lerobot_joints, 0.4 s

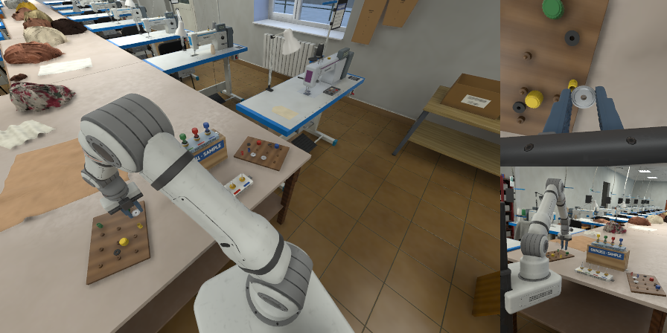R joints -36 39 96 0 44 19, 518 337 94, 0 0 -100, 30 -95 0, 27. Torso joints 488. Base. Camera -5 113 730, 61 -32 -73, -46 -89 0
{"j1.pos": -36.4, "j2.pos": 39.1, "j3.pos": 96.4, "j4.pos": -0.2, "j5.pos": 44.4, "j6.pos": 19.0, "grip.pos": 25, "t1.pos": 488.2, "forward.pos": 0.0, "left.pos": 0.0, "turn_left.pos": 0.0}

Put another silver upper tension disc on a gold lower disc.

{"j1.pos": -28.3, "j2.pos": 31.9, "j3.pos": 108.6, "j4.pos": -0.5, "j5.pos": 39.6, "j6.pos": 11.3, "grip.pos": 14, "t1.pos": 488.2, "forward.pos": 0.2, "left.pos": 0.0, "turn_left.pos": 0.0}
